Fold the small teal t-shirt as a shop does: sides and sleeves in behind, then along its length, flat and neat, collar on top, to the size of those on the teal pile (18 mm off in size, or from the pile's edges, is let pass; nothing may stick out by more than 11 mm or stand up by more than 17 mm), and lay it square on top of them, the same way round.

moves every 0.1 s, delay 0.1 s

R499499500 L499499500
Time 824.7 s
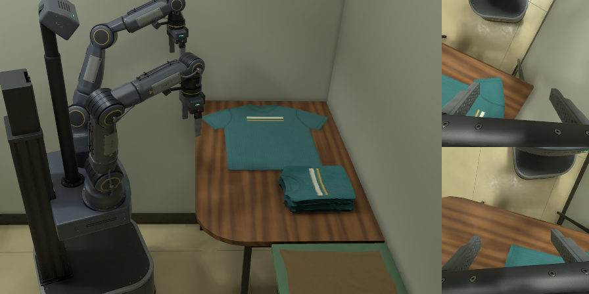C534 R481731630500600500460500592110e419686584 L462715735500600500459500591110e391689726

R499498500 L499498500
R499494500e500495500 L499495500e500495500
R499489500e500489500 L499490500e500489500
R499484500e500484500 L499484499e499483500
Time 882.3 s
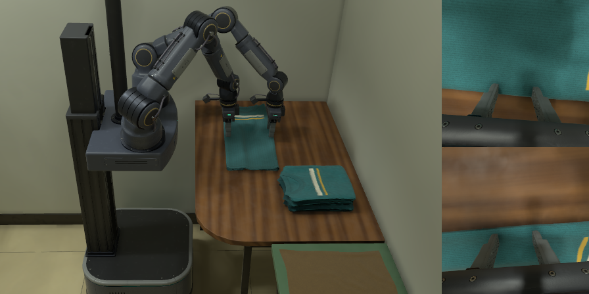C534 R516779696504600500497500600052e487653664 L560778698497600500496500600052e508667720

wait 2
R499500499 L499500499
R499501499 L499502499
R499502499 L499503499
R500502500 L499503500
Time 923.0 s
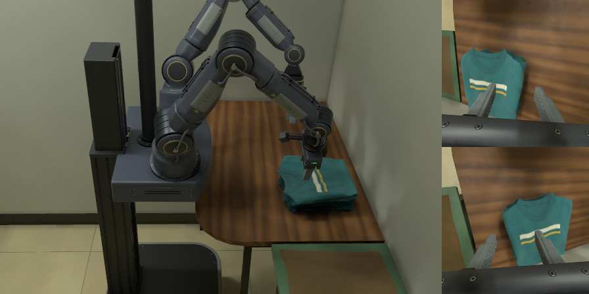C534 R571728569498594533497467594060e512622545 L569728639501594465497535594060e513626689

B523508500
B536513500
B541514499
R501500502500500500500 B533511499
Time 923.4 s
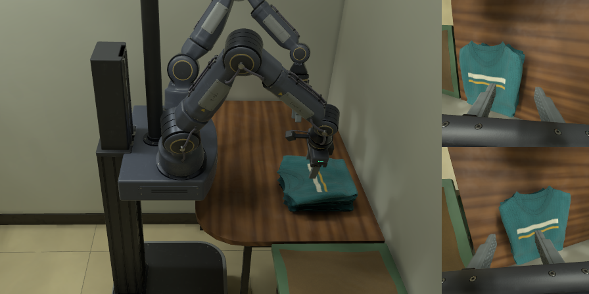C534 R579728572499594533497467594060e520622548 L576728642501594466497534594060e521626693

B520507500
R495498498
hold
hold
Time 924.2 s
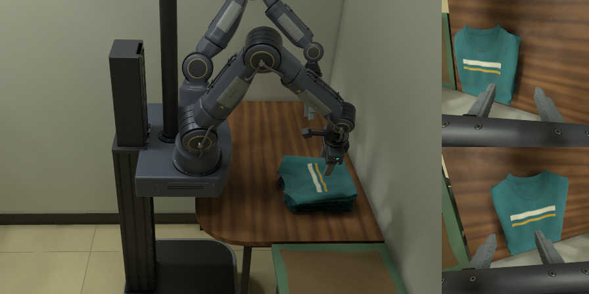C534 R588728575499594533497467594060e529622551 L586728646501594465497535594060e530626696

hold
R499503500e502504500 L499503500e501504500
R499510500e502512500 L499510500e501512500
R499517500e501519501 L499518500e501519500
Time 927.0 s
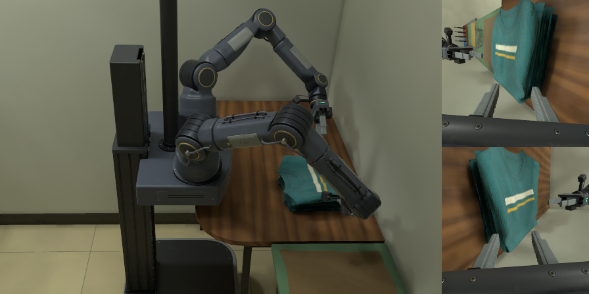C534 R603749569497550587499413550050e548663527 L601749644503550413499587549050e543672725

R508508502511500501500 L509508498489500499500
R509508502511500501500 L509509497489500499500
R509509502511500501500 L509509497489500499500
R508508503511500500500 L508508497489500499500
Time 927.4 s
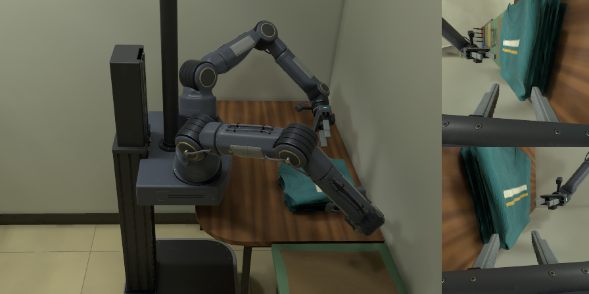C534 R607752570497535594499406535050e553675524 L605753643503535406499594535050e546685727

R508508503511501500500 L508508497489500499500
R507507502511501501500 L507507497489500499500
R506507502511500501500 L507506497489500500500
R505506502511500501500 L506505498489500500500
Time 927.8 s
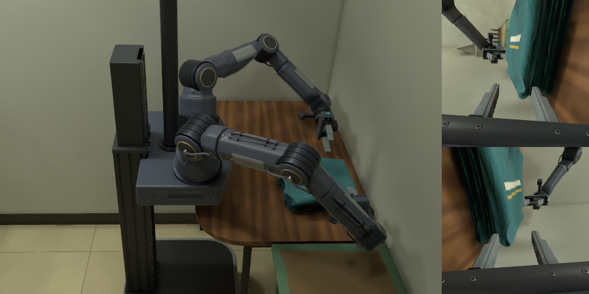C534 R610756571497520598500402520050e555688522 L608756642503520402500598520050e548698727

R504504502511500500500 L505504498489500499500
R503503502511500500500 L503503499489499499500
R501502501510500501500 L501502499490499499500
R500500500507500501500 L500500500493500499500
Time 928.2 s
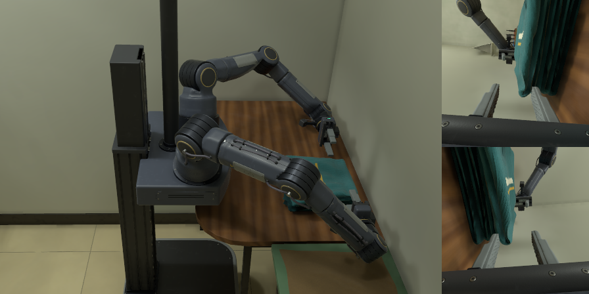C534 R613758571497504600500400504050e557701522 L611758641503504400500600504050e550710726

hold
hold
hold
hold
R497499501 L497499499
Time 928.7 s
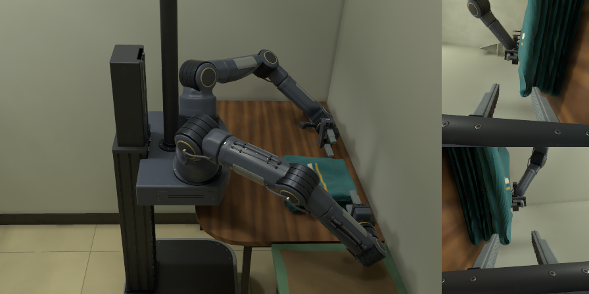C534 R613758571497500600500400500050e557705522 L611758641503500400500600500050e549714725

R495499501 L495499498
R492499502 L493499497
R490498502 L491498496
R489498502 L488498495
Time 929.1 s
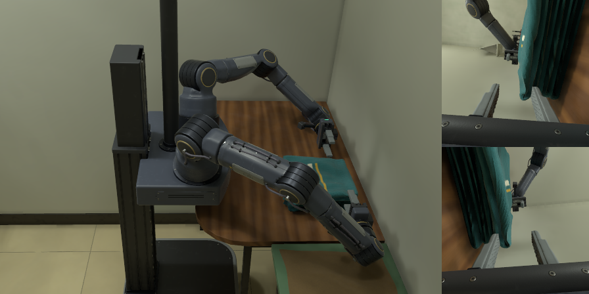C534 R611758572497500600500400500050e557704522 L609758640503500400500600500050e549713726

R488498502 L488498495
R488498503 L488498494
R489498504499500499500 L490498493501500500500
R491498504 L492498494
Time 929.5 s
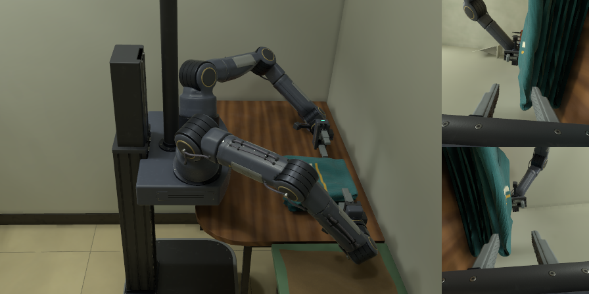C534 R606757573497500600500400500050e555700520 L604757637503500400500600500050e547712728

R494498503 L494499495
R496499504 L497499495
R498499505 L499499494
R499499505 L499499494
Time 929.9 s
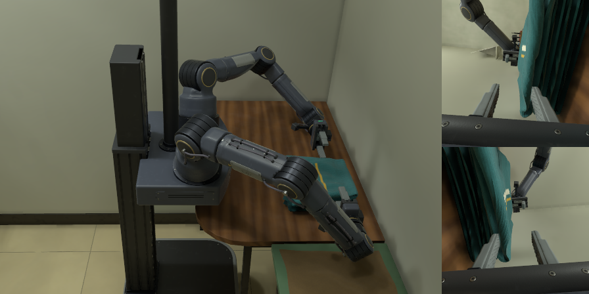C534 R604757575497501600500400501050e554698519 L603757635503501400500600501050e547712729

R499499505 L499499495
R498499506 L499499495
R499499506 L500499495
R499499506 L500499495
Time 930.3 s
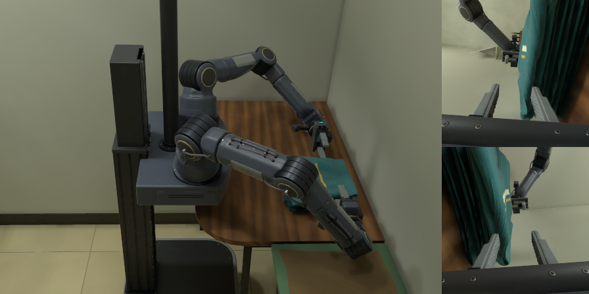C534 R604757577497501600499400501050e555697520 L602757633503501400500600501050e547712728

R499499506 L500499495
R498499506 L499499495
R498499505 L499499494
R499499506 L499499494
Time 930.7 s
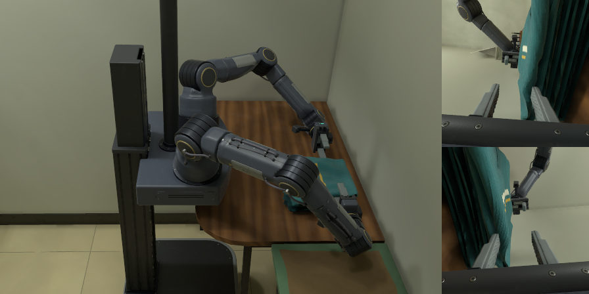C534 R604757579497500600499400500050e555697520 L603757631503501400500600501050e548712727

R499498506 L499498494
R498498507 L500498494
R498497506 L500498494
R499497506 L500497494
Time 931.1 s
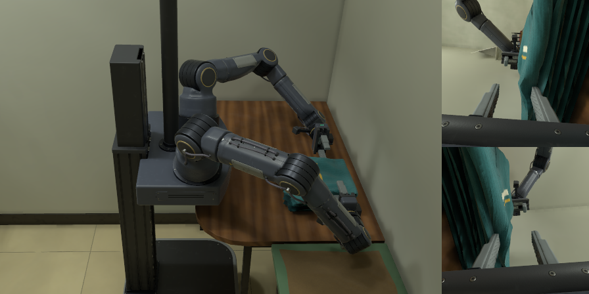C534 R604757582497501600499400501050e555696521 L603757628503501400500600501050e549712726

R499498506 L499497495
R499499505 L499498496
R499498503 L499498497
hold
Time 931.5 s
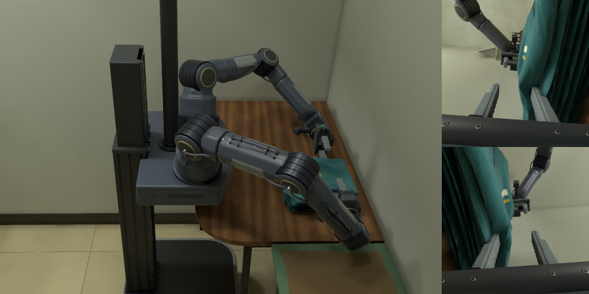C534 R604756584497501600499400501050e556695521 L603756626503501400500600501050e550712725

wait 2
L499500502
R499500498 L499500503
R499500496 L499500505
R499500494 L498499506
